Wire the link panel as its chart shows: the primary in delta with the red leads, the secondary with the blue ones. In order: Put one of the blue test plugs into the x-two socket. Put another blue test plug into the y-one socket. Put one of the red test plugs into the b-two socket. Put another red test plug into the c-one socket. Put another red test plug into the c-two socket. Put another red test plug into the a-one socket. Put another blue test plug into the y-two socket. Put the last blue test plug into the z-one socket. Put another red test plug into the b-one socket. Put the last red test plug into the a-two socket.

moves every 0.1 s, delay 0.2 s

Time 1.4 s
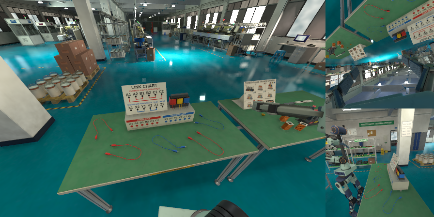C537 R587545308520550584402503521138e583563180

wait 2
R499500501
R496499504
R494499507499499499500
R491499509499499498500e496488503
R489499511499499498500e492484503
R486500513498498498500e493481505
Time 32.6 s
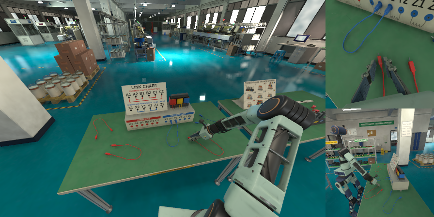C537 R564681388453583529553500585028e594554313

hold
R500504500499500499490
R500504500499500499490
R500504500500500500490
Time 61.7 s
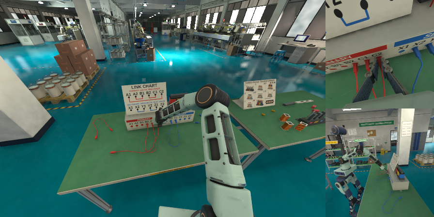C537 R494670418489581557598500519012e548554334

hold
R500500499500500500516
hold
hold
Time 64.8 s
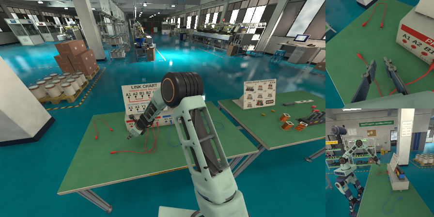C537 R439662374445582516527500596028e510538319

R462510475500479500500e472520500
R471508481500485500500e480516500
R483505489500491501500e489511501
R492502495500495501500e495506501
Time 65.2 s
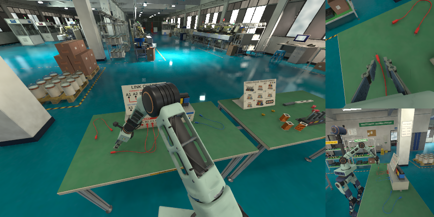C537 R421667362443582495491500600028e498546319

R497500499e499502501
hold
hold
hold
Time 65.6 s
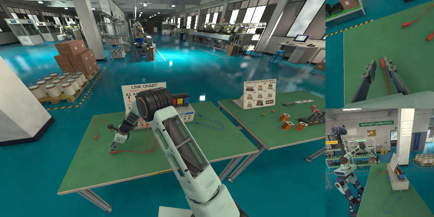C537 R417668360443582491484500599028e497548319

R500503500
R499506501
R498514503500499500500
R497520504
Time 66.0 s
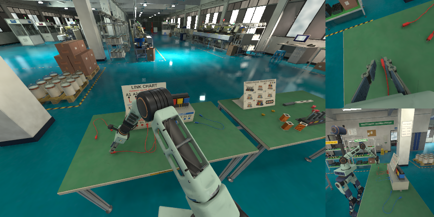C537 R417669360443582491484500599028e497549320

R497522504
R498520503
R500516501
R500512500500500500500
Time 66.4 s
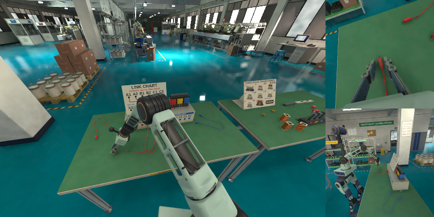C537 R416678361444582490483500599028e495557324

R500507500
R500504500
hold
R500504500
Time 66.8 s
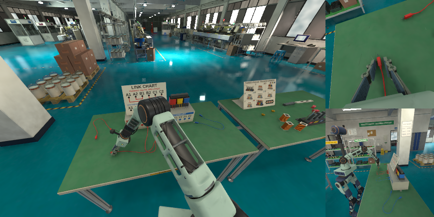C537 R416681362443582490483500599028e495559325

hold
R500504499500500500490
R500504499500500499490
R500504499499500499490
R500504500499500500482
hold
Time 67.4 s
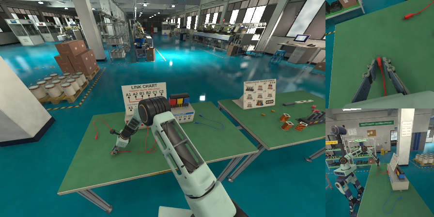C537 R416681362443582491483500599018e495559325

hold
hold
hold
hold
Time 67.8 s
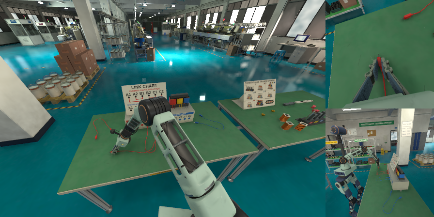C537 R416681362443581491483500599012e495560325

hold
R501502498
R501500498
R502494500
R502488503500501499500
R505481507500505499500
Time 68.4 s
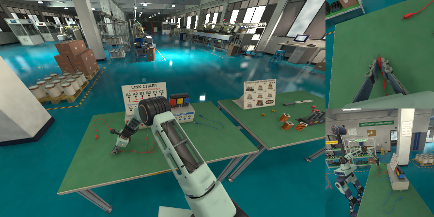C537 R416681362443582490483500599012e496559325

R508479509500510500500
R512478513500517500500
R514479516499522500500e509474489
R517481519500527500500e509475488
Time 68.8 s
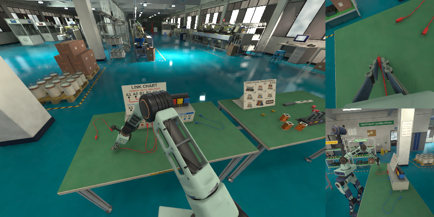C537 R420672366443582500499500600012e499550322

R518484520500530499500
R518486521500531499500
R516489521500531500500
R517496521500531500500
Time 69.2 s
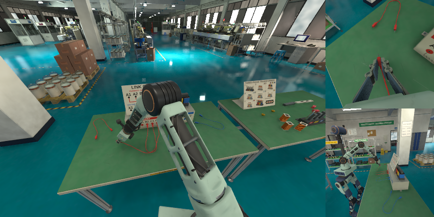C537 R427664375448582524542500591012e503540317

R517501521500530500500e514504511
R517505521500531499500e505509510
R515507522500531499500
R513509522500529500500
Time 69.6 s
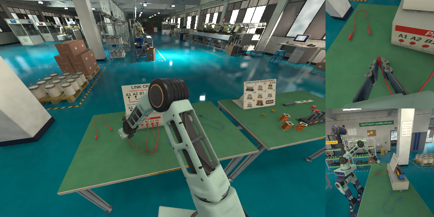C537 R435664384465582545579500562012e507541319

R512509522501526500500
R510510521501520500500
R505509519500514500500
R502507515500508500500
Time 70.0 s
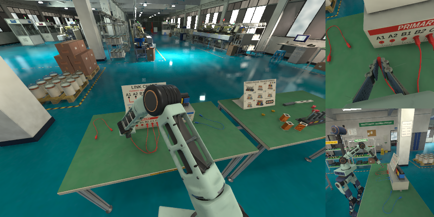C537 R441668393485582555596500527012e501547321

R500505510500503500500
R499503506
R499502503501500500500
hold
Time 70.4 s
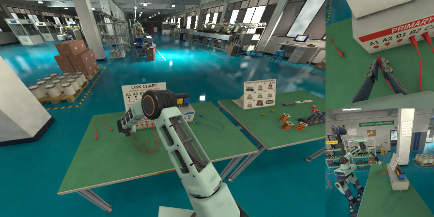C537 R441671398489582556598500519012e500552324

R499500500500500500500
hold
hold
hold
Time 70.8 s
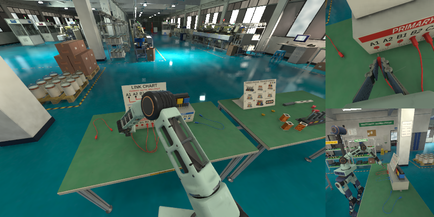C537 R441671398489582556598500519012e500552323

R500500501
R500499504
R499499507
R497499509
R497500510
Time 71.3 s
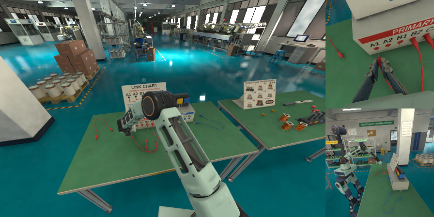C537 R440670400489582556598500519012e500553324

R498500510
R498499508
R498499507
R499500507
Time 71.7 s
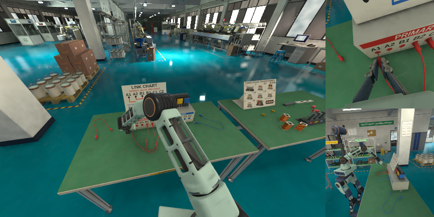C537 R439670404489582556598500519012e500555326

R498500508
R498500509
R497500510
R497500512
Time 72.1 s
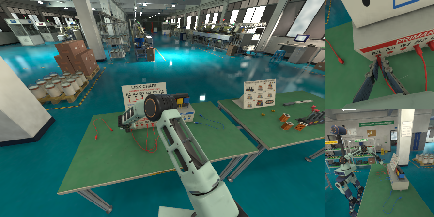C537 R439670407489582556598500519012e501558327

R497500512
R497500512
R497500513
hold
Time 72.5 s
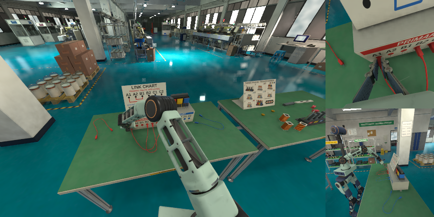C537 R438670409490583555598499519012e501560329

hold
R497500511
R497500509
R498500506
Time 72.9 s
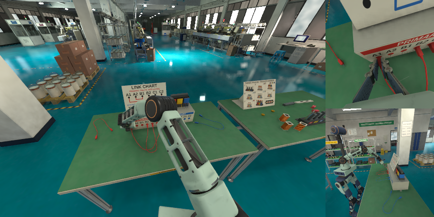C537 R438670409490583555598499519012e501559329

R499500503
R500500501
R500500499
hold
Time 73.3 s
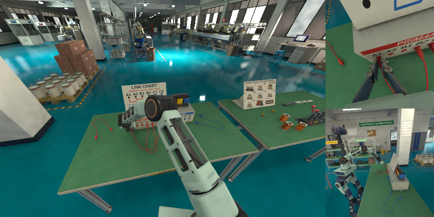C537 R439670408489582556598500519012e501558328

hold
R499500501
R499500503
R498500506
